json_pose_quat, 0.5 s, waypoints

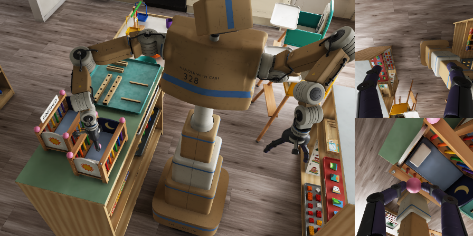R 357 -437 241, 0 1 -100, -80 -61 0, 25, tips 0 -21 146, 0 20 146. L 325 373 481, 0 0 -100, 0 -100 0, 126, tips 0 75 146, 0 -74 147. Base. Camera 1073 122 1439, -63 -15 -76, -28 96 4
{"right": {"position": [0.357, -0.437, 0.241], "rotation": [0.001, -0.896, 0.444, 0.003], "gripper": 0.025, "thumb": [0.000, -0.021, 0.146], "index": [0.000, 0.020, 0.146]}, "left": {"position": [0.325, 0.373, 0.481], "rotation": [0.001, -1.000, 0.000, 0.001], "gripper": 0.126, "thumb": [0.000, 0.075, 0.146], "index": [0.000, -0.074, 0.147]}, "base": [0.000, 0.000, 0.000]}

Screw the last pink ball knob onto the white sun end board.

{"right": {"position": [0.399, -0.409, 0.244], "rotation": [0.003, -0.938, 0.348, -0.003], "gripper": 0.010, "thumb": [0.000, -0.005, 0.139], "index": [0.000, -0.004, 0.136]}, "left": {"position": [0.324, 0.374, 0.481], "rotation": [0.000, -1.000, 0.000, 0.000]}}
